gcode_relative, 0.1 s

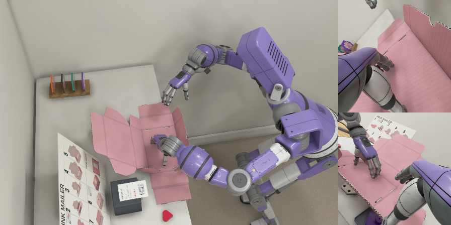R 513 -164 114, 15 35 -93, 87 40 29, 96, tips 15 -12 123, 21 105 124, 4 106 126, -12 107 122. L 622 51 24, 17 -2 -99, -11 99 -4, 96, tips 15 12 123, 21 -106 124, 4 -106 125, -12 -107 122. Base. Camera 770 1111 1559, -11 -64 -76, -99 16 1

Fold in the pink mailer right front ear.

T2 G91 G1 X2.9 Y0.3 Z-4.1 A0.3 B-0.7 C-1.7 S96.0
